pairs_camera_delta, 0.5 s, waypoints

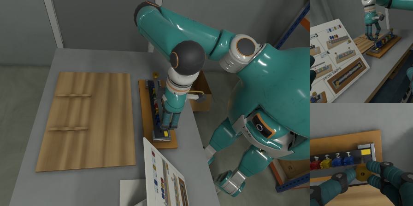R 33 50 586, -16 61 77, 4 79 -62, 14, tips 0 -16 145, 12 15 146, -12 16 146. L 327 244 347, -81 -40 42, 56 -36 75, 126, tips 0 75 145, 12 -74 147, -12 -74 147. Base. Camera 1439, 15 -61 -78

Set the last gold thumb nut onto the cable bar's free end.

R: position x=-1 y=+3 z=+4 rotation rx=+0.0 ry=+0.0 rz=+0.0 grip=-14 thumb thumb_x=+0 thumb_y=+10 thumb_z=-4 index index_x=+0 index_y=-7 index_z=-2 middle middle_x=+0 middle_y=-8 middle_z=-3 | base forward=+0 left=+0 turn_left=+0.0
